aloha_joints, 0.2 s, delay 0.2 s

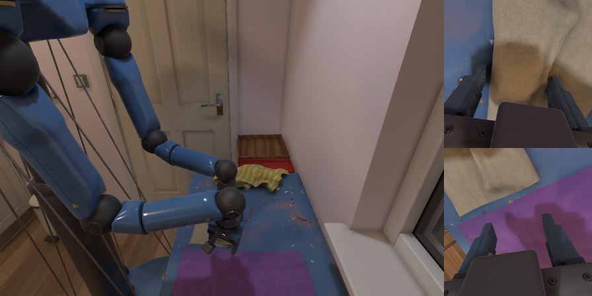R joints -6 6 93 14 -105 -62, 441 -128 891, -14 22 -97, 93 -31 -20, 63. L joints -27 10 80 0 -90 -66, 451 24 841, 0 0 -100, -100 6 0, 82. Torso joints 790. Base. Camera 494 -612 1504, -7 87 -48, 100 6 -5
[-0.477, 0.176, 1.389, -0.001, -1.565, -1.152, 0.87, -0.100, 0.103, 1.617, 0.241, -1.831, -1.083, 0.67, 0.790, 0.000, 0.000, 0.000]

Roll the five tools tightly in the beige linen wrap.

[-0.477, 0.175, 1.390, -0.001, -1.565, -1.152, 0.87, -0.229, 0.137, 1.592, 0.089, -1.858, -1.208, 0.70, 0.790, 0.000, 0.000, 0.000]
